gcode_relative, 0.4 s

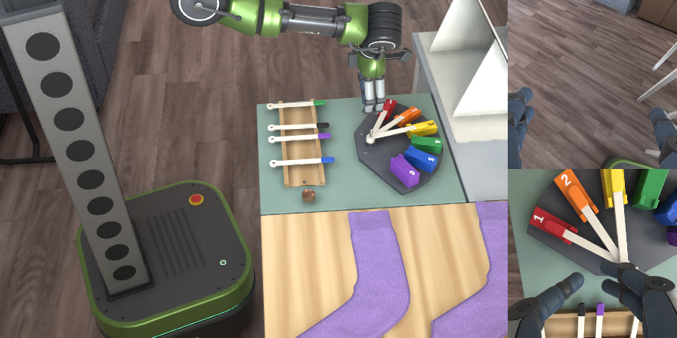R 494 -303 859, -1 -8 -100, -21 -97 8, 18, tips 0 -18 145, 12 17 147, -12 17 146. L 311 420 991, 69 13 -71, 18 -98 0, 126, tips 0 75 145, 12 -74 147, -12 -74 147. Base. Camera -58 -1256 1780, 20 67 -71, 93 -35 -7

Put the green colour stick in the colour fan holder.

T1 G91 G1 X-57.8 Y71.3 Z-2.6 A0.9 B-0.2 C-3.3 S18.7
T1 M100 (thumb) 0.0 -0.9 0.0
